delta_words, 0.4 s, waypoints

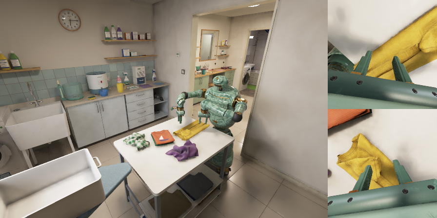R 150 729 1365, -3 99 -12, -20 11 97, 50. L 379 731 1331, -1 100 6, -99 -2 14, 49. Base. Camera 1637, -1 40 92, 100 2 0

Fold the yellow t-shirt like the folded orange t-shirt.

R right 7 down 8 near 2 tipnear 1 cw 27 tipright 11 L left 49 down 8 near 43 tipaway 8 ccw 20 tipleft 2 B500500500
